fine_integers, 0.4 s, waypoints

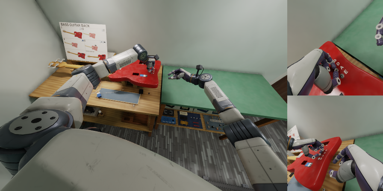R 679 93 968, -34 85 -41, 93 37 0, 10, tips 15 29 125, 16 65 125, 6 44 74, -10 40 66, -21 39 59. L 703 248 948, -1 -13 -99, -100 5 0, 1, tips 17 -34 107, 19 -56 108, 6 -44 66, -10 -41 59, -22 -40 53. Base. Head 26 53. Camera 116 32 1440, 54 26 -80, 44 -90 0
67934,9266,96843,-11651,-17133,-7545,1005,1489,2923,12457,1557,6462,12528,616,4392,7419,-983,4011,6581,-2145,3899,5933,70266,24829,94784,20921,-22100,1361,128,1721,-3367,10654,1872,-5606,10773,625,-4383,6642,-970,-4131,5942,-2153,-4034,5318,0,0,0,4534,9252

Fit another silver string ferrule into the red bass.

67950,9263,96856,-11650,-17134,-7544,1026,1485,2932,12472,1457,6441,12604,611,4378,7412,-984,4012,6588,-2126,3900,5941,70211,24697,95160,20922,-22097,1371,0,1689,-3553,10479,1927,-5174,10585,615,-4381,6696,-978,-4139,5937,-2130,-4037,5302,-7,15,-1,4510,9247
